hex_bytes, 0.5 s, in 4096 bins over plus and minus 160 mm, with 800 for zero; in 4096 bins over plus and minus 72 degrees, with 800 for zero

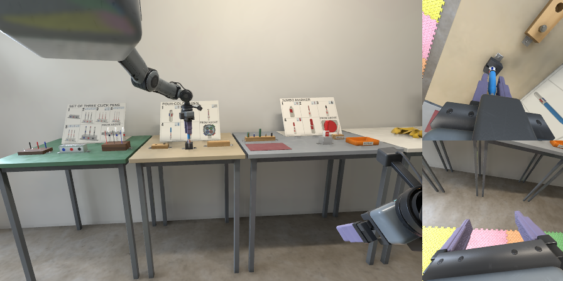R 300 257 355, 7 65 76, 94 -30 17, 94. L -140 235 1211, 0 100 0, -44 0 90, 23. Base. Camera 340, -1 24 97, 100 2 0

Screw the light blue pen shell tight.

8008008008008008000008068008067FE7FD422C0C800800800
